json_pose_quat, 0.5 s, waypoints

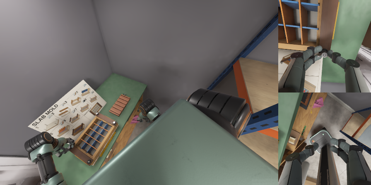R 277 -242 981, 0 0 -100, -53 -85 0, 30, tips 0 -24 145, 12 23 146, -12 23 146. L 468 275 954, 0 0 -100, -46 89 0, 13, tips 0 15 145, 12 -14 146, -12 -15 146. Base. Camera 109 -47 1686, 46 -38 -80, -63 -77 0
{"right": {"position": [0.277, -0.242, 0.981], "rotation": [0.000, -0.961, 0.277, -0.001], "gripper": 0.030, "thumb": [0.000, -0.024, 0.145], "index": [0.012, 0.023, 0.146], "middle": [-0.012, 0.023, 0.146]}, "left": {"position": [0.468, 0.275, 0.954], "rotation": [0.002, 0.239, -0.971, 0.000], "gripper": 0.013, "thumb": [0.000, 0.015, 0.145], "index": [0.012, -0.014, 0.146], "middle": [-0.012, -0.015, 0.146]}, "base": [0.000, 0.000, 0.000]}

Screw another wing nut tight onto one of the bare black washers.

{"right": {"middle": [-0.012, 0.022, 0.146]}, "left": {"thumb": [0.000, 0.016, 0.145], "index": [0.012, -0.015, 0.146]}}
